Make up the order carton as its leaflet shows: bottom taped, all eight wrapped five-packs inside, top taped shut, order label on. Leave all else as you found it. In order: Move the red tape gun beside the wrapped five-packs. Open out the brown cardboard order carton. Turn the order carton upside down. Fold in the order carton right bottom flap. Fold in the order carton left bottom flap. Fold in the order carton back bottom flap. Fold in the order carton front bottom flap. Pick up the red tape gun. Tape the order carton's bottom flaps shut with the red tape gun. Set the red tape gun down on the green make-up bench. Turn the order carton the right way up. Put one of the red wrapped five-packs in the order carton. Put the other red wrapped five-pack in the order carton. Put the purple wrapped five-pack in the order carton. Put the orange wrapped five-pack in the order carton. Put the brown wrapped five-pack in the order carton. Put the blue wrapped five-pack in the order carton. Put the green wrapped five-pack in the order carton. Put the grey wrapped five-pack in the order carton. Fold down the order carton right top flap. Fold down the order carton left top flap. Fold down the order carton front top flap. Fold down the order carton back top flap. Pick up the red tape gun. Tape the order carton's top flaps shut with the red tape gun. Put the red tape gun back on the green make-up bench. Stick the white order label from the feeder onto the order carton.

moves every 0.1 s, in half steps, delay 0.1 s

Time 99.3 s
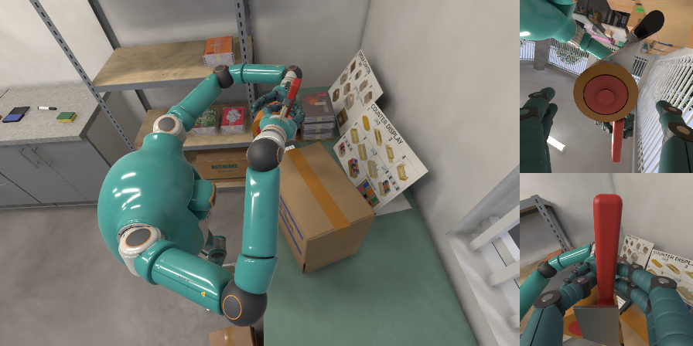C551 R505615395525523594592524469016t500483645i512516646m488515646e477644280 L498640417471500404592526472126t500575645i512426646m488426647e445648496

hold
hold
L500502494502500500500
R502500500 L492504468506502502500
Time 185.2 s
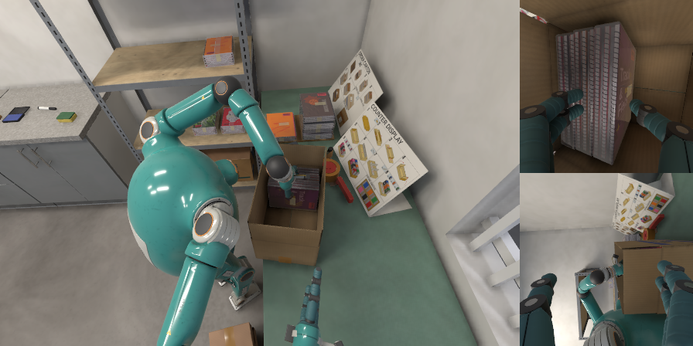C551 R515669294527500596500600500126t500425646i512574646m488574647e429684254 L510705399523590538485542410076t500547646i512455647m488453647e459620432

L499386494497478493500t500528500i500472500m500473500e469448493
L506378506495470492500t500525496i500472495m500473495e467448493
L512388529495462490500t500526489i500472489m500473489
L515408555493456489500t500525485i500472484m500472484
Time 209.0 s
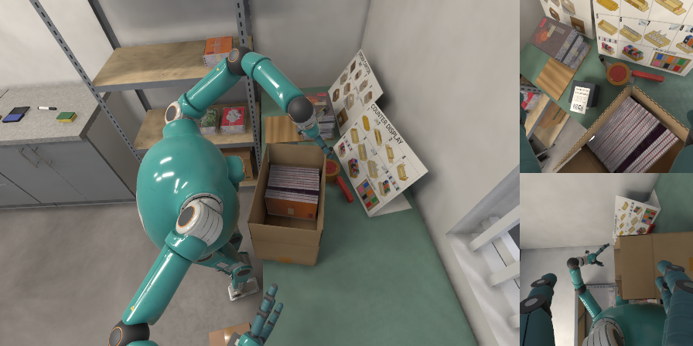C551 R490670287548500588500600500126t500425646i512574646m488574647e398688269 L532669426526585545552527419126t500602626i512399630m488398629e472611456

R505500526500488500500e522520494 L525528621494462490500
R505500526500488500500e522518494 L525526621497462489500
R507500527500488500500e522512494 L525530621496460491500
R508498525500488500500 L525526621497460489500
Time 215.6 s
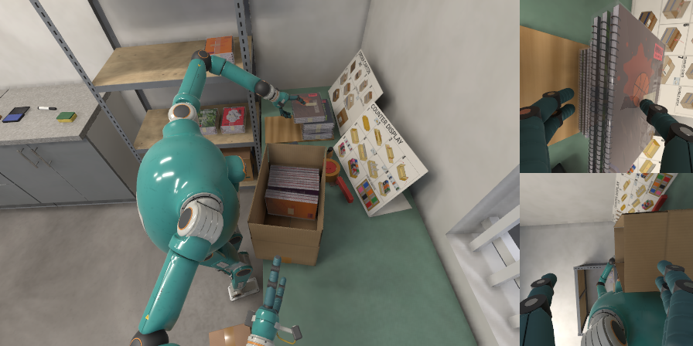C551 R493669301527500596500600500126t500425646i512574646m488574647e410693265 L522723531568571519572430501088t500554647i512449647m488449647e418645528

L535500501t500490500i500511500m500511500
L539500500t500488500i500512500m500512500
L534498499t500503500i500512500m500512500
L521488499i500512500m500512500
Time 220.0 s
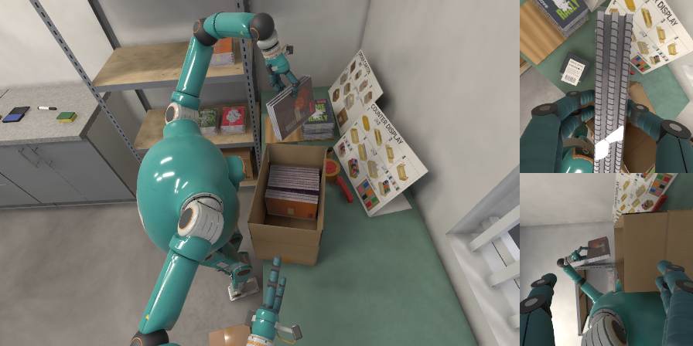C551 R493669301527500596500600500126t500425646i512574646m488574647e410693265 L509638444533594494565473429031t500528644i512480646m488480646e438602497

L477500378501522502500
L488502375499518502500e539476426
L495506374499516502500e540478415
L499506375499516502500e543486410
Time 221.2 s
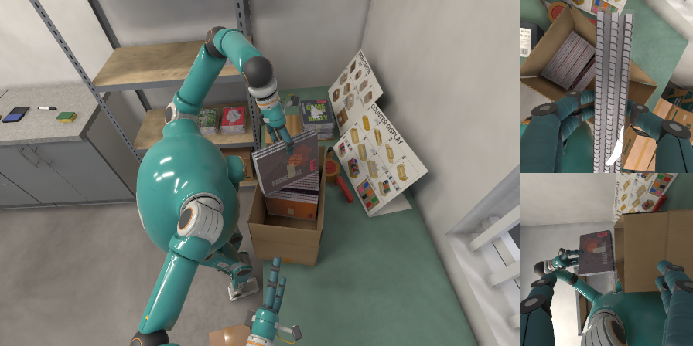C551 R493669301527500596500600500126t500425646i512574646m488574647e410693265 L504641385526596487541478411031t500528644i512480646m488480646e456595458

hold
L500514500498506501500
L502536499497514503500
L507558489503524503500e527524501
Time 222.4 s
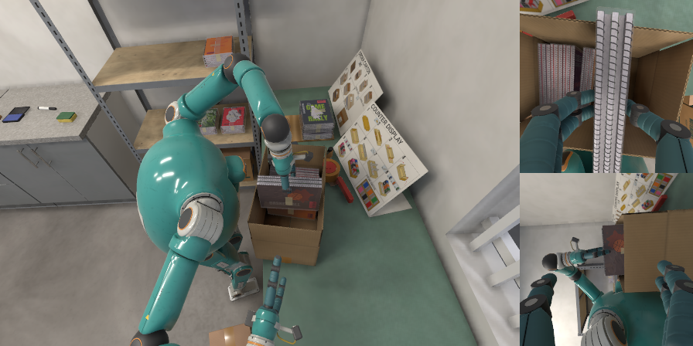C551 R493669301527500596500600500126t500425646i512574646m488574647e410693265 L506672371515599503486505401031t500528644i512480646m488480646e470610438

L497610487519504497500
L497608495516502496500i500517494m500521491
L499600502514502495500e511540459
L503586513e510530478
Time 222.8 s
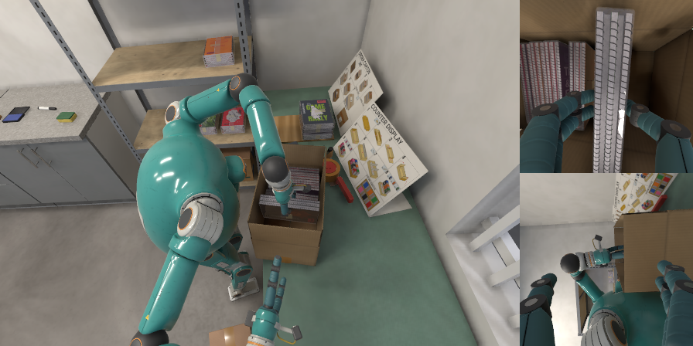C551 R493670301527500596500600500126t500425646i512574646m488574647e410693265 L506696368517597517481520404031t500528644i512480646m488480646e474620427

L503570519502500499500
L503556519
L502544515
L500526508
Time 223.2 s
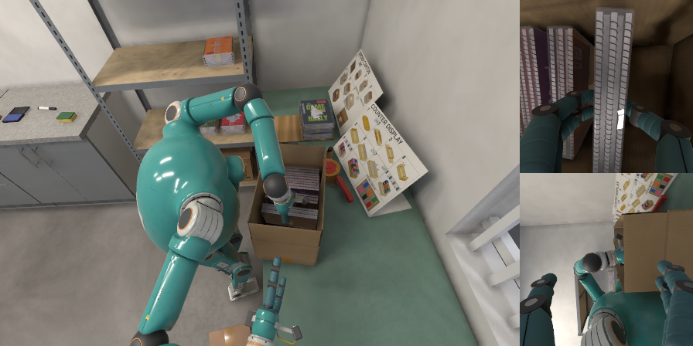C551 R493670301527500596500600500126t500425646i512574646m488574647e410693265 L507713372518596520481524405031t500528644i512480646m488480646e477626424

L499512502
hold
hold
hold
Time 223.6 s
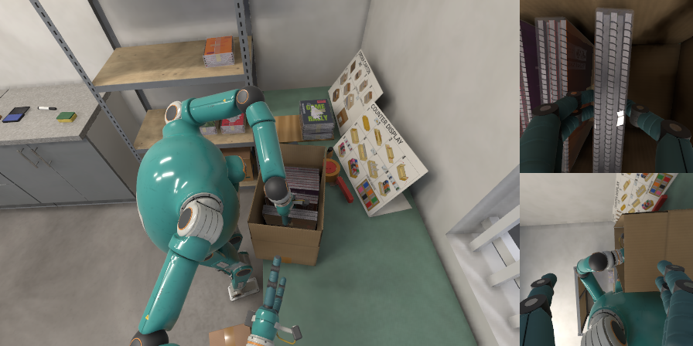C551 R493669301527500596500600500126t500425646i512574646m488574647e410693265 L507717373519596520481524405031t500528644i512480646m488480646e478628425

L500506500t500488497i500509498m500511497
L500506500502500501500t500501500i500501500m500501500
L499504502506500500500t500502500i500499500m500499500
L498500506511500499500t500502500i500497500m500497500
L500496508515500498500t500503500i500496500m500496500
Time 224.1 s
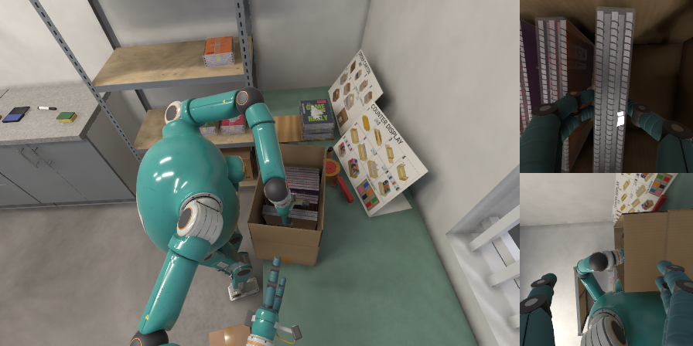C551 R493670301527500596500600500126t500425646i512574646m488574647e410693265 L507718373519595523481527405035t500531645i512479646m488479646e478628424

L501490511518500496500t500504500i500491500m500491500
L502486517519500497500
L504482522517500498500t500501501m500493500
L504482522511500499500t500498501m500495500
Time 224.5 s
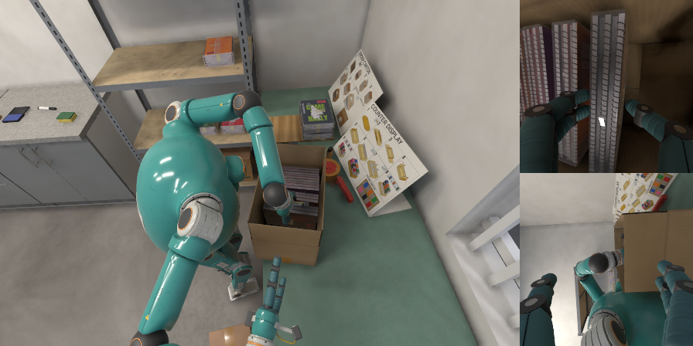C551 R493669301527500596500600500126t500425646i512574646m488574647e410693265 L507715376521591535482539410046t500534645i512471647m488472646e476628419

L504482518t500498501i500499500
L502488509m500498500
Lm500497501
hold
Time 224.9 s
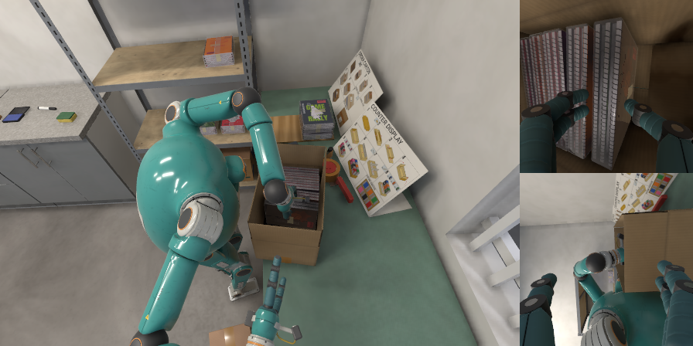C551 R493669301527500596500600500126t500425646i512574646m488574647e410693265 L508712379521590538482542411046t500532646i512469647m488469646e475626420

L500500500m500500501
Lm500501500
L499492498t500507500i500493500m500495500
L494474490t500515500i500484500m500486500
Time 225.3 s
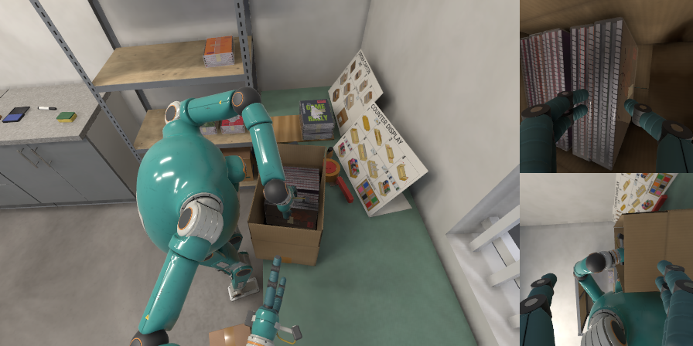C551 R493669301527500596500600500126t500425646i512574646m488574647e410693265 L508712379521590538482542411047t500532646i512469647m488468647e475626420

L492446485499496498500t500523500i500477500m500478500
L493410488499488496500t500525500i500473500m500474500
L498386499498478491500t500528500i500473500m500474500
L505378518499470489500t500528496i500472496m500472496
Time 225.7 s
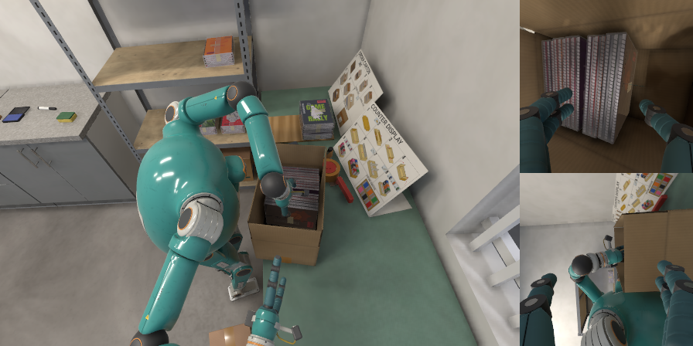C551 R493669301527500596500600500126t500425646i512574646m488574647e410693265 L507697377521590538488541410096t500557646i512444647m488444648e472620420

L511386542499466487500t500525492i500472490m500472490e469440529
L517406573498464485500t500524486i500472485m500471484
L522430601498462485500t500524483i500475484m500474484
L524454618497464487500t500518486
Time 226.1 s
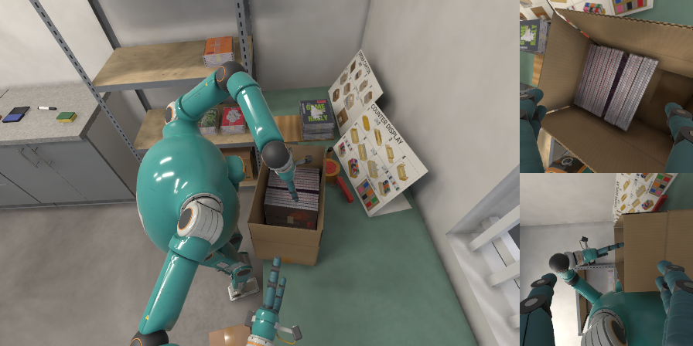C551 R493670301527500596500600500126t500425646i512574646m488574647e410693265 L509674389520588542516539410126t500588637i512411637m488411637e466608427

L526470625499466487500t500511491
L524474625499466487500t500504496
L527476623499466487500e479478577
L531484622499466487500
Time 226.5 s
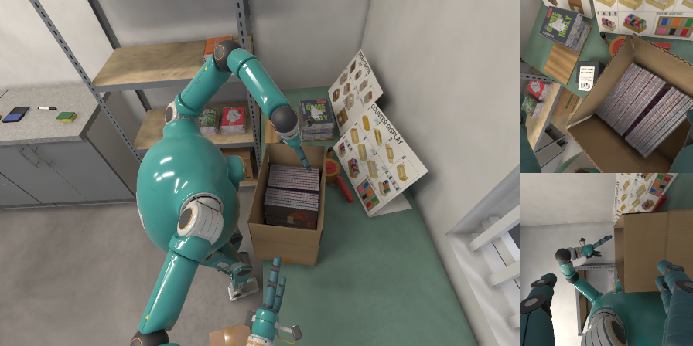C551 R493669301527500596500600500126t500425646i512574646m488574647e410693265 L515668416517588545543535417126t500602626i512400630m488398629e464601447

L535498622500466485500
L542516621499466487500
L549528619497468487500
L552536614497468487500
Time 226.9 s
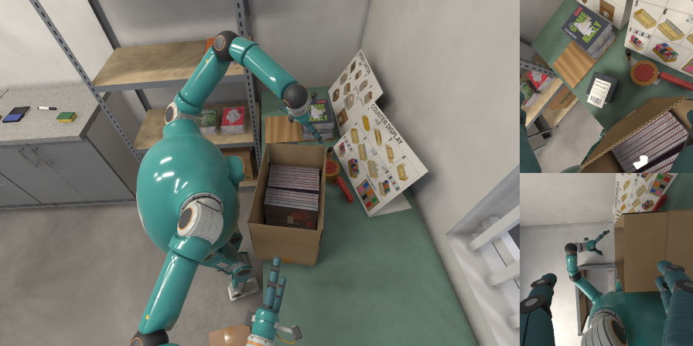C551 R493669301527500596500600500126t500425646i512574646m488574647e410693265 L524670446513587548568528432126t500602626i512400630m488398629e462602465

L553540612499468487500
L553542612499470487500
L551542611499470487500e515536537
L550542613499468487500e517538529
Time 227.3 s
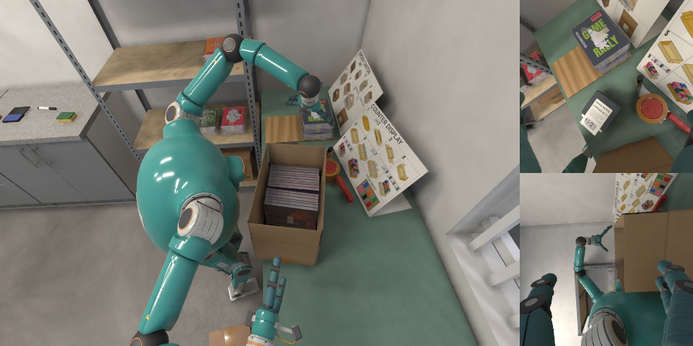C551 R493669301527500596500600500126t500425646i512574646m488574647e410693265 L533678467509586550583521448126t500602626i512400630m488398629e465608473

L553542612497468487500e520544526
L553544612497470487500
L548544613499470487500
L538552612499472487500
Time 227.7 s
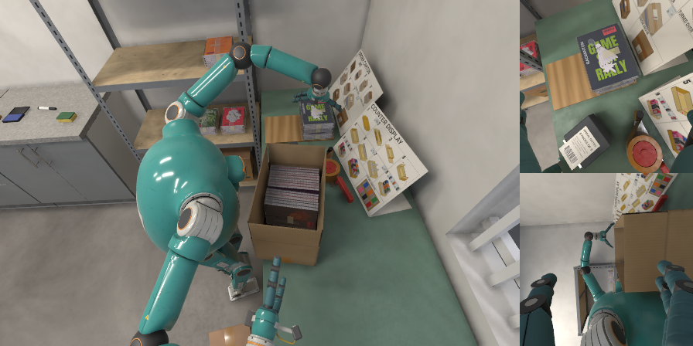C551 R493669301527500596500600500126t500425646i512574646m488574647e410693265 L544687492505586550594512469126t500602626i512400630m488398629e469618479

L528558611499474487500
L517562612499478489500
L508566610500480492500
L504570609500482492500
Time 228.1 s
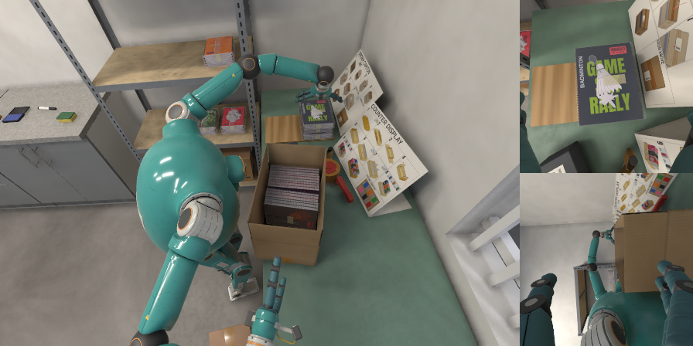C551 R493669301527500596500600500126t500425646i512574646m488574647e410693265 L549702520502587550599504489126t500602626i512400630m488398629e475636486

L501564596500484492500
L500548570500488494500
L501528542499494496500
L500512516501498498500
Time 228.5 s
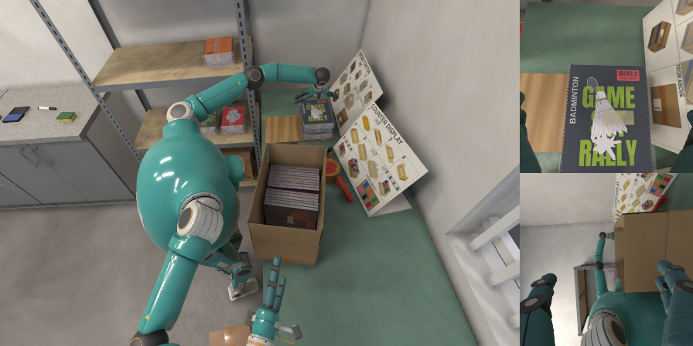C551 R493669301527500596500600500126t500425646i512574646m488574647e410693265 L549712535501587550600500498126t500602626i512400630m488398629e476647489

hold
hold
hold
L502530492500498500500
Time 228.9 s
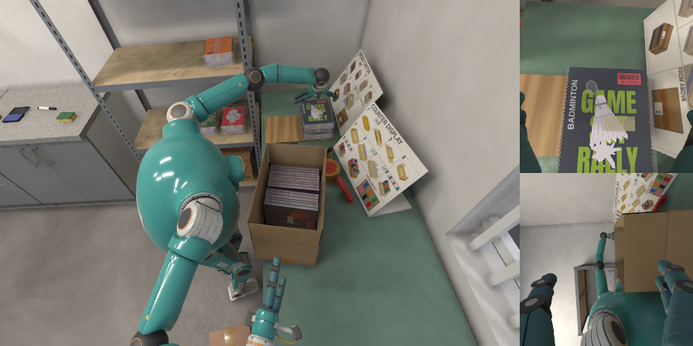C551 R493669301527500596500600500126t500425646i512574646m488574647e410693265 L549713536501587550600500499126t500602626i512400630m488398629e477649489

L500556484
L499566481
L499556487
L500550494
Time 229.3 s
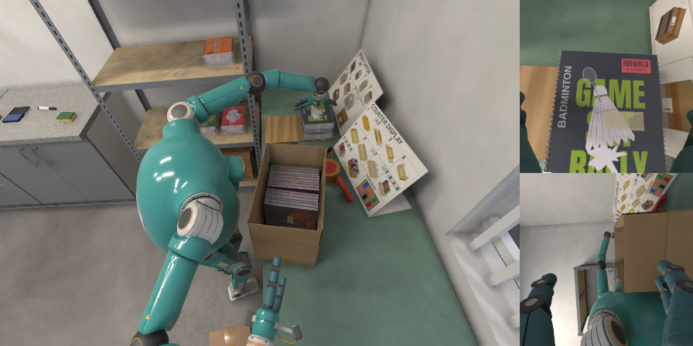C551 R493669301527500596500600500126t500425646i512574646m488574647e410693265 L549725533500587550600500500126t500602626i512400630m488398629e478655489

L499540498
L496522499
L487510501
L473500501496498501500
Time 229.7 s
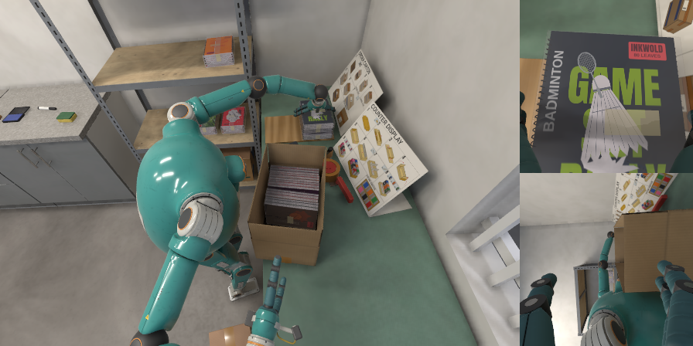C551 R493669301527500596500600500126t500425646i512574646m488574647e410693265 L548731533501587550600500499126t500603625i512400630m488398629e478657489

L454500500494498500500
L444498501492498500500t500499501
L446498500491500502500
L468498497494500500500
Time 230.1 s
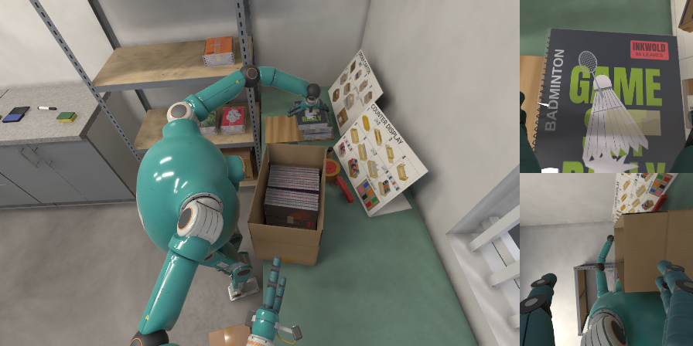C551 R493669301527500596500600500126t500425646i512574646m488574647e410693265 L538731532500589546600499501126t500603625i512400630m488398629e472649496

Lt500498501
hold
hold
hold
L499496502t500498501i500501500m500501500
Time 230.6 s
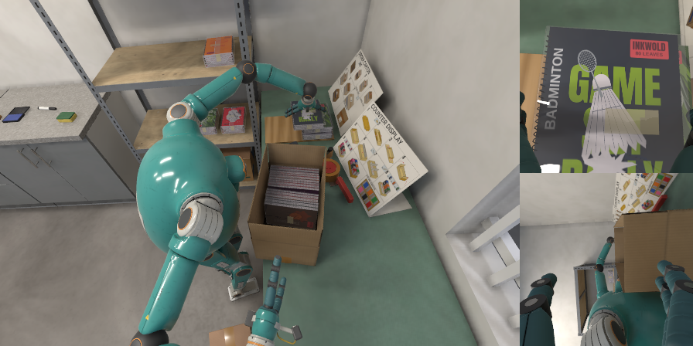C551 R493669301527500596500600500126t500425646i512574646m488574647e410693265 L536731532500590544600500501126t500601626i512400630m488398629e469646500

L496480501499500489500t500491508i500510506m500511506
L490464497496500478500t500488510i500513508m500513508
L485462496493502473500t500489510i500513508m500513508
L483472495491502471500t500490508i500511507m500512508
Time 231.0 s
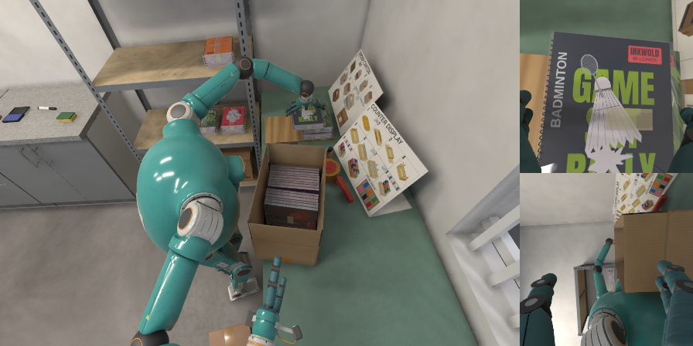C551 R493669301527500596500600500126t500425646i512574646m488574647e410693265 L535727532507590543600492501126t500595632i512407635m488406634e464641503

L481478495490502468500t500490508i500512508m500513509e428476551
L479484494490502466500t500488508i500510507m500512508e424486550
L479492494492502467500t500488506i500510505m500512506
L479494492492504469500t500488504i500512503m500513503
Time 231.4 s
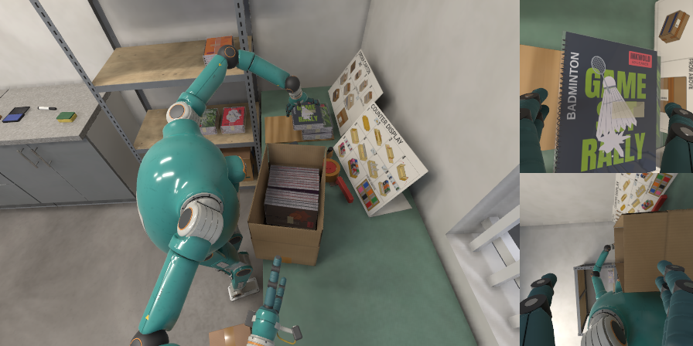C551 R493670301527500596500600500126t500425646i512574646m488574647e410693265 L531723530529588537595469501126t500583642i512420643m488419643e449635513

L477506494490506475500t500491502i500512502m500512502
L478506498490506477500i500513501m500512501
L481508501489506480500t500497500i500512500m500512500
L483514502488508484500t500496500i500510500m500510500
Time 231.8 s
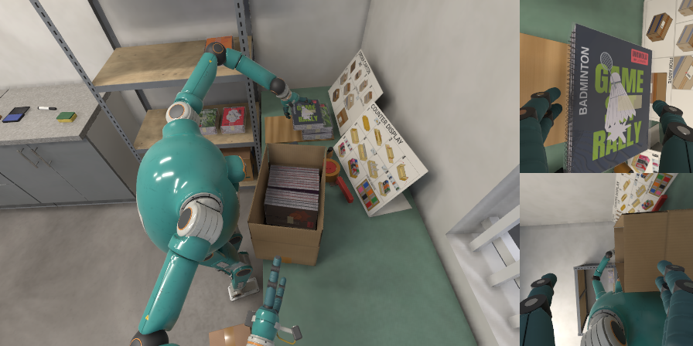C551 R493670301527500596500600500126t500425646i512574646m488574647e410693265 L527722529548582530586450500119t500570646i512435647m488434647e436635520

L485518502487508486500t500490500i500504500m500504500
L487520503489506487500t500490500i500503500m500503500
L489520503493506488500t500493500i500501500m500501500
L489520501497504489500t500497501i500507500m500508500
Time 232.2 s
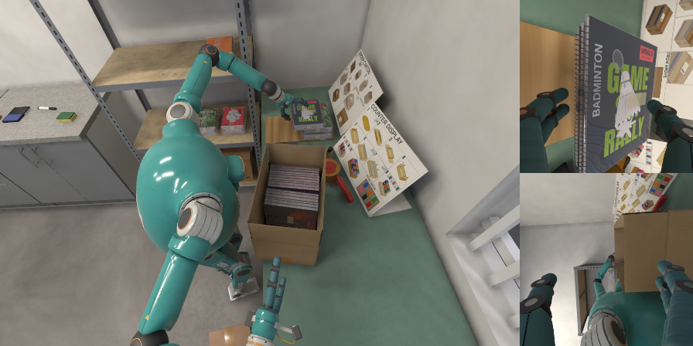C551 R493669301527500596500600500126t500425646i512574646m488574647e410693265 L524726529559578519580439501100t500560646i512444647m488443647e427639525

L492516500499502489500t500501500i500501500m500501500
L494516500499500489500t500497500i500503500m500503500
L496514499500500492500t500497499i500498500m500497500
L498514499500500494500i500498500m500498500
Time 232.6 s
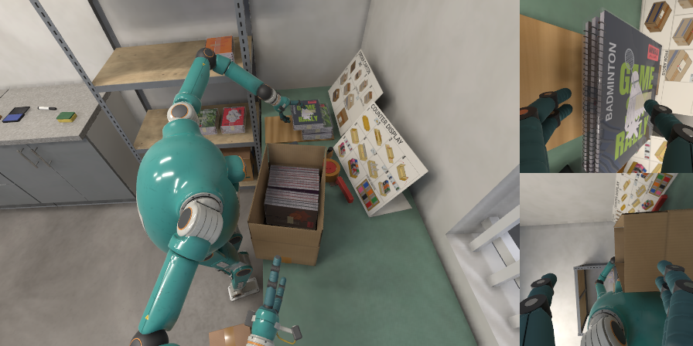C551 R493669301527500596500600500126t500425646i512574646m488574647e410693265 L522730529566573518575433500094t500558646i512447647m488447647e423644527

L499510502500500494500
L499508502
L500504500501500498500
hold
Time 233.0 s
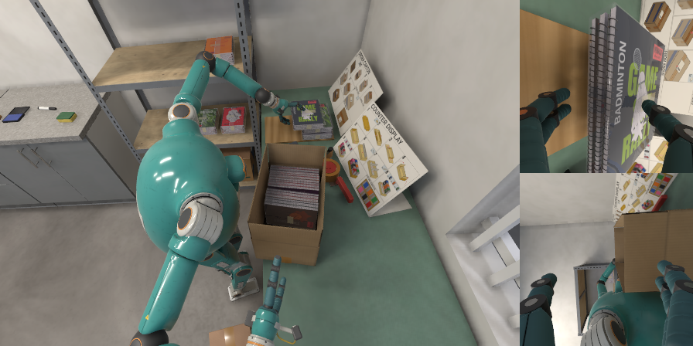C551 R493669301527500596500600500126t500425646i512574646m488574647e410693265 L522732529568571518572431500094t500556646i512445647m488445647e422646527

hold
hold
L518502501t500492500i500508500m500508500
L537502500t500488500i500511500m500512500e538498492
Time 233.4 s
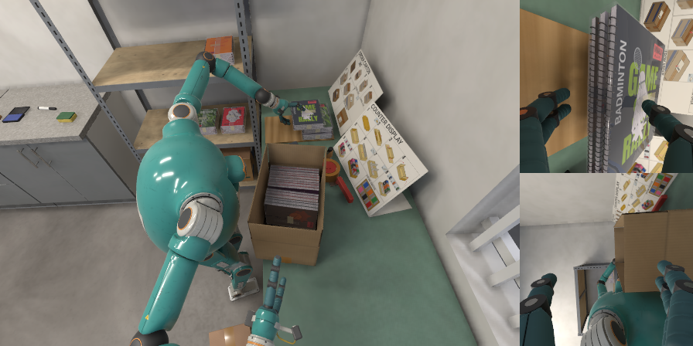C551 R493669301527500596500600500126t500425646i512574646m488574647e410693265 L522732529568571518572431500094t500556646i512445647m488445647e422647528

L542500499i500511500e540498490
L534496499t500505500i500511500m500512500e529496491
L519486499i500512500m500512500e514488493
L508472500i500512500m500512500e502478494
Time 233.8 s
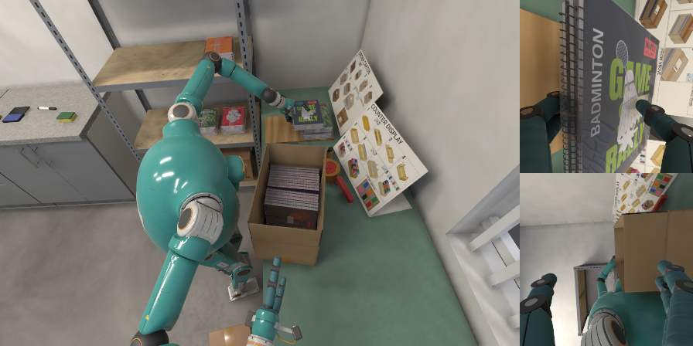C551 R493670301527500596500600500126t500425646i512574646m488574647e410693265 L530731529568571518572431500075t500550646i512457647m488458647e430647526

L502452501t500495500i500503500m500502500e491468495
L498444499t500481500i500508499m500508499e487462494
L504442499t500470497i500515497m500514497e492462492
L515434500t500473496i500518496m500516496e499460487
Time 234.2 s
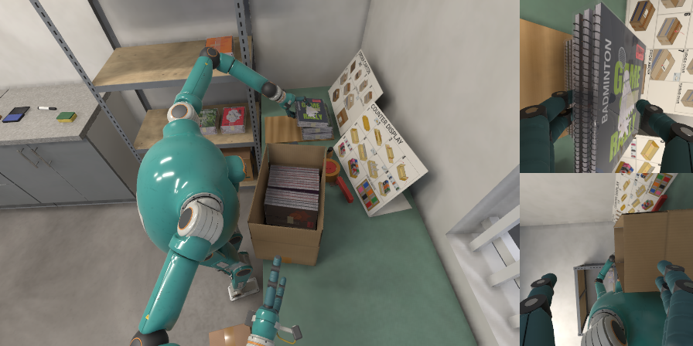C551 R493670301527500596500600500126t500425646i512574646m488574647e410693265 L531722529568571518572430500063t500544646i512463647m488465647e429641525

L523432498t500473493i500526494m500524494e509460484
L530440498t500479493i500524494m500523494e512472487
L534446499t500481494i500522495m500522495e513486491
L530456498t500479493i500520495
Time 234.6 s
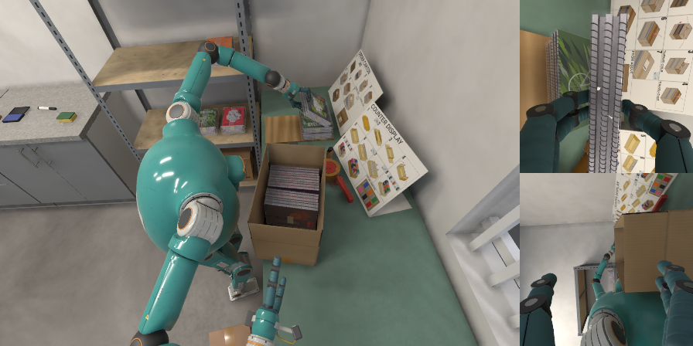C551 R493670301527500596500600500126t500425646i512574646m488574647e410693265 L536708529568571518572431500031t500526644i512477645m488478645e429634522

L519468499t500478492
L508484500
hold
hold
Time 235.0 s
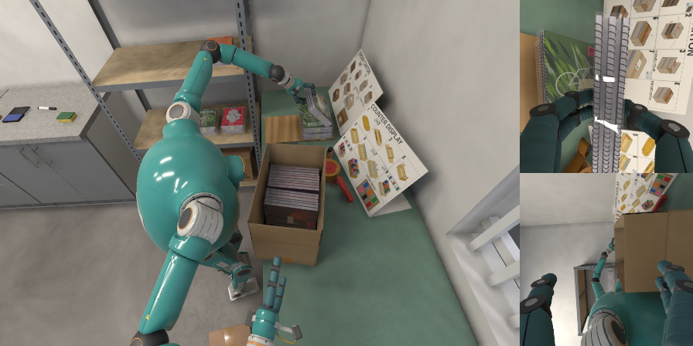C551 R493669301527500596500600500126t500425646i512574646m488574647e410693265 L540704529568572518573431500031t500526644i512478646m488478646e432632521

hold
L511490499500500506500
L525486500500500516500
L541480501500500529500
L554474500502500540500
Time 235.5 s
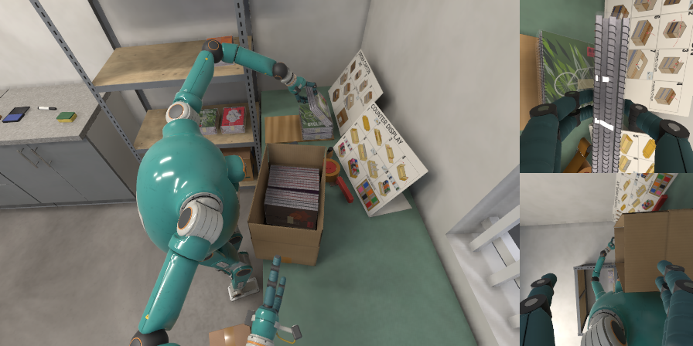C551 R493669301527500596500600500126t500425646i512574646m488574647e410693265 L542703529563576518577436500031t500526644i512478646m488478646e436631519

L553460489501504542500
L539442479501510535500
L505418458501516521500
L472404436502520507500
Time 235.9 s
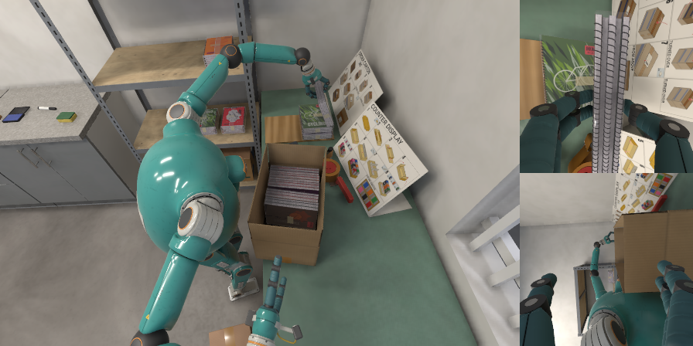C551 R494670301527500596500600500126t500425646i512574646m488574647e410693265 L552695528538591516592462497031t500526644i512478646m488478646e456633507

L450404424504522501500
L445412419502524501500
L448418417502522501500
L448418416502522501500e456448494
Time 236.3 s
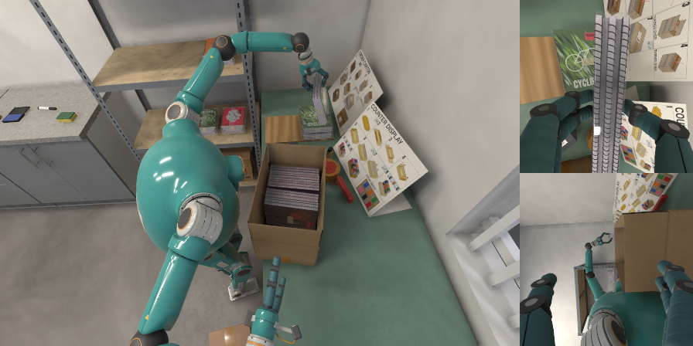C551 R493669301527500596500600500126t500425646i512574646m488574647e410693265 L544676512536592511592466481031t500526644i512478646m488478646e449621507

L447416413501522502500
L445416413501522502500
L446416415501522502500
L448418416499522502500
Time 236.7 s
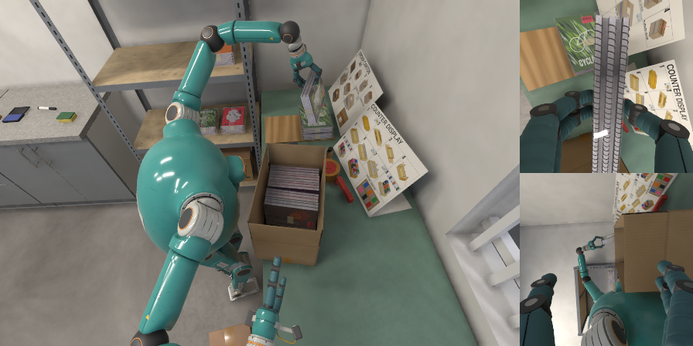C551 R493669301527500596500600500126t500425646i512574646m488574647e410693265 L533659493536593507588468466031t500526644i512478646m488478646e440611505

L447426411501524502500
L443434404501524502500e479466478
L441450397501526502500e480466476
L441464391501530502500
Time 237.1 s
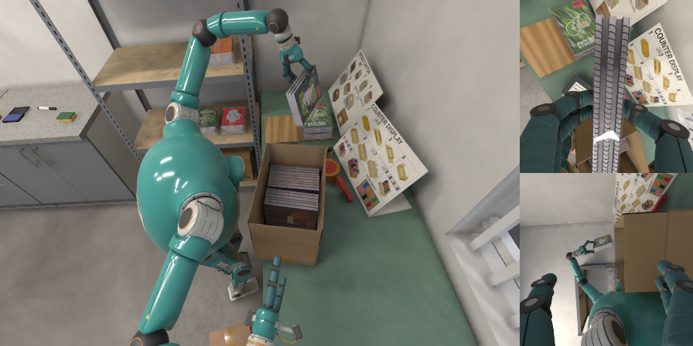C551 R493669301527500596500600500126t500425646i512574646m488574647e410693265 L522644473535594502582470450031t500526644i512478646m488478646e435604501

L441480391501532502500
L443488389501530504500
L446490386501530504500
L451490383501530502500e512472456
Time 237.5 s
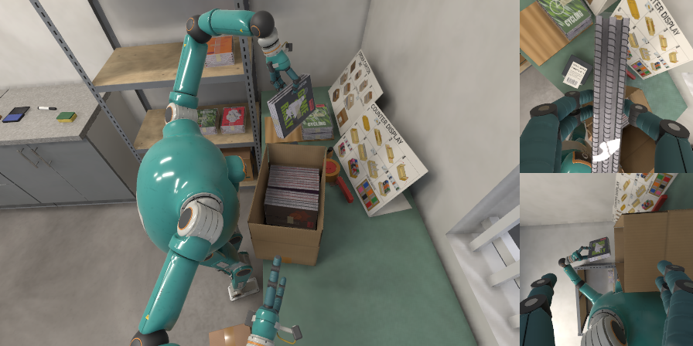C551 R493669301527500596500600500126t500425646i512574646m488574647e410693265 L508638446532595495567474431031t500526644i512478646m488478646e434598494

L464494380501526502500e521472446
L476498375501520502500m500520493e532474434
L488504375499514502500e539478424
L497504373499514502500e540480415
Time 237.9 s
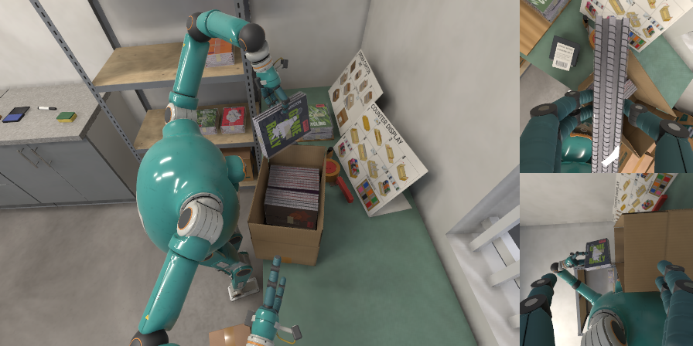C551 R493669301527500596500600500126t500425646i512574646m488574647e410693265 L502638423529595492555476420031t500526644i512478646m488478646e438593484

L501506374499514502500e547490411
L501502374500512500500e552504415
L502506376498512501500e549510410
L501504380498512499500
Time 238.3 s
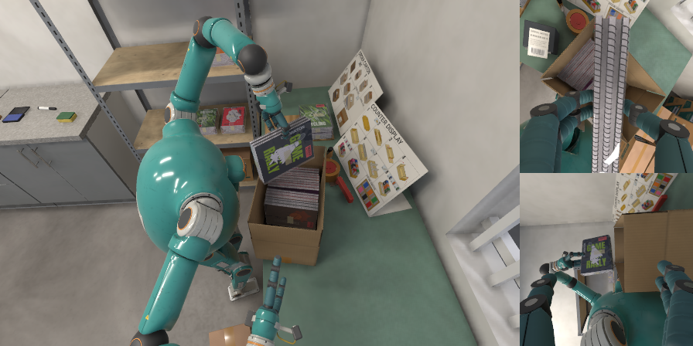C551 R493670301527500596500600500126t500425646i512574646m488574647e410693265 L502640391526596489546478414031t500526644i512478646m488478646e451592459

L498502406500510500500
L496500437500508500500
L499498473
hold
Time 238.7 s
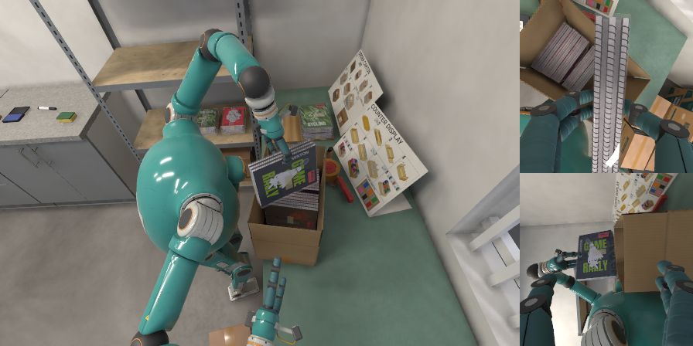C551 R493670301527500596500600500126t500425646i512574646m488574647e410693265 L502641374525596488541479411031t500526644i512478646m488478646e454593447

hold
hold
L502512509498506499500
L507530514498512501500
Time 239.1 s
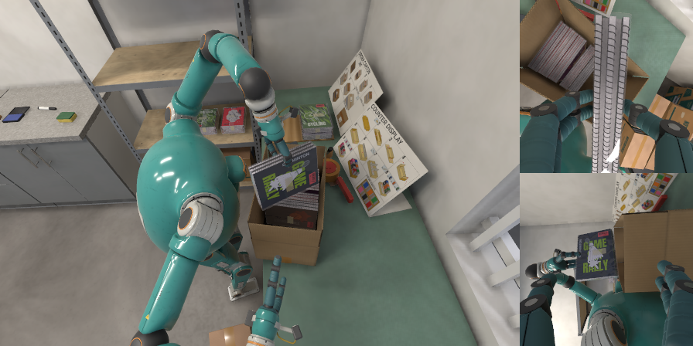C551 R493669301527500596500600500126t500425646i512574646m488574647e410693265 L502641373525596488541478411031t500526644i512478646m488478646e454593446

L510550509503524503500
L512562493512536503500
L508564471520544503500
L504558454524546502500
